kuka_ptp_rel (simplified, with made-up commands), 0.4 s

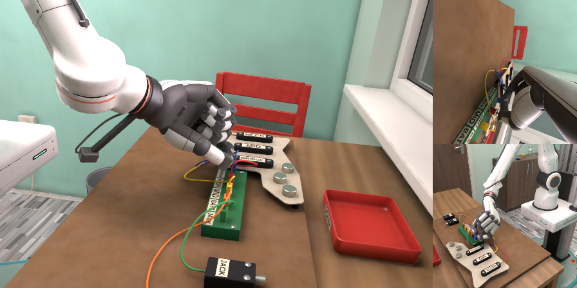R joints 12 12 136 -64 -57 -18, 606 62 828, 83 3 -56, -8 100 -5, 0, tips 24 52 155, 26 79 158, 9 64 89, -14 61 80, -31 59 72. Torso joints 397. Base. Camera 645 -515 1106, -12 91 -40, 99 15 6

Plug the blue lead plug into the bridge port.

PTP_REL {A1 0.12, A2 0.20, A3 -0.15, A4 -0.05, A5 -0.09, A6 -0.02}
SET_thumb({thumb_x -0.7, thumb_y -4.0, thumb_z 2.0})
SET_index({index_x -1.0, index_y 4.9, index_z 2.1})
SET_ring({ring_x -0.2, ring_y 0.4, ring_z -0.1})
SET_little({little_x -0.6, little_y -0.1, little_z 1.1})
